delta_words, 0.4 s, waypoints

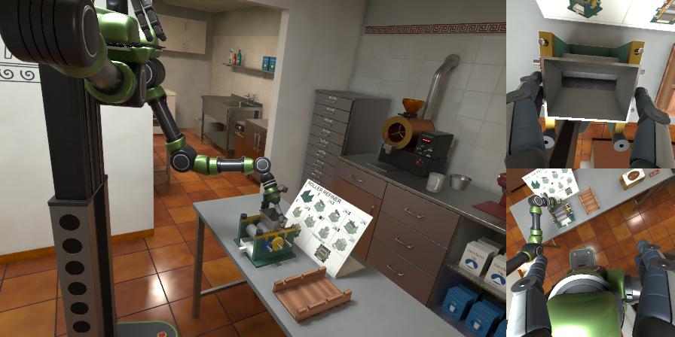R -240 -28 819, 43 90 7, 14 1 -99, 126, tips 0 -75 146, 12 74 147, -12 74 147. L 160 660 1207, 17 98 9, 48 0 -88, 126, tips 0 75 145, 12 -74 147, -12 -74 146. Base. Camera 1666, 4 34 94, 99 -10 0

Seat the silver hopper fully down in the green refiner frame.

R right 0 tipaway 0 L left 5 up 32 near 2t500500500i500501500m500501500 B500500500
